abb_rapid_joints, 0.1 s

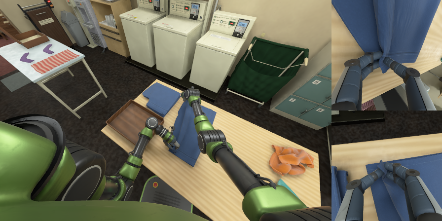R joints -19 41 46 12 -45 115, 791 -27 831, 41 -29 -87, -40 -91 11, 0, tips 0 -13 143, 12 3 145, -12 3 145. L joints -7 -8 107 72 -102 97, 365 11 833, -17 -48 -86, -22 -83 51, 2, tips 0 1 142, 12 -18 146, -12 -18 145. Torso joints 608. Base. Head 14 54. Camera 115 8 1604, 56 15 -82, 25 -97 -1
T_ROB_R: MoveAbsJ [-19.0,41.0,46.2,12.3,-45.2,115.2], vmax, fine, tool0;
T_ROB_R: g_MoveTo 0.0;
T_ROB_R: Set_thumb [0.0,-13.4,143.1];
T_ROB_R: Set_index [11.5,2.7,144.8];
T_ROB_R: Set_middle [-11.5,3.1,145.1];
T_ROB_L: MoveAbsJ [-6.5,-7.8,106.9,72.1,-102.3,97.0], vmax, fine, tool0;
T_ROB_L: g_MoveTo 1.7;
T_ROB_L: Set_thumb [0.0,1.0,142.5];
T_ROB_L: Set_index [11.5,-17.7,145.7];
T_ROB_L: Set_middle [-11.5,-18.0,145.4];
Set_torso [608.0];
Set_base [0.0,0.0,0.0];
Set_head [14.2,54.5];

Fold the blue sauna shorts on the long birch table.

T_ROB_R: MoveAbsJ [-18.7,40.1,47.5,13.7,-44.8,114.5], vmax, fine, tool0;
T_ROB_R: g_MoveTo 30.5;
T_ROB_R: Set_thumb [0.0,-26.4,145.1];
T_ROB_R: Set_index [11.5,23.7,145.8];
T_ROB_R: Set_middle [-11.5,23.1,146.1];
T_ROB_L: MoveAbsJ [-8.1,-8.0,109.0,68.6,-101.7,98.4], vmax, fine, tool0;
T_ROB_L: g_MoveTo 31.2;
T_ROB_L: Set_thumb [0.0,27.0,145.5];
T_ROB_L: Set_index [11.5,-24.7,146.7];
T_ROB_L: Set_middle [-11.5,-23.7,146.4];
Set_base [0.1,0.1,0.0];
Set_head [14.4,54.4];
